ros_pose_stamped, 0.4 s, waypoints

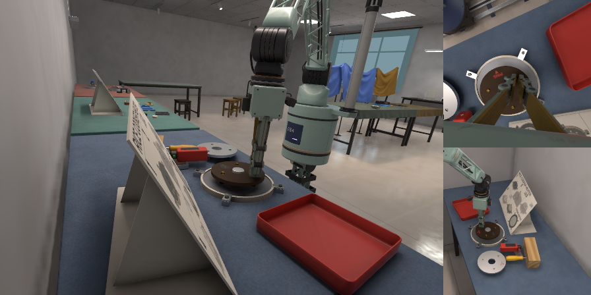R 786 486 68, 0 0 -100, 49 87 0, 7. Camera 1217 1007 336, -49 -82 -30, -87 49 8
pose: {position: {x: 0.7862, y: 0.4862, z: 0.0677}, orientation: {x: -0.254, y: -0.967, z: 0.002, w: 0.000}}
gripper: {position: 0.0072}

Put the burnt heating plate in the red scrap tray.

pose: {position: {x: 0.7862, y: 0.4863, z: 0.0717}, orientation: {x: -0.071, y: -0.997, z: 0.001, w: 0.000}}
gripper: {position: 0.0004}
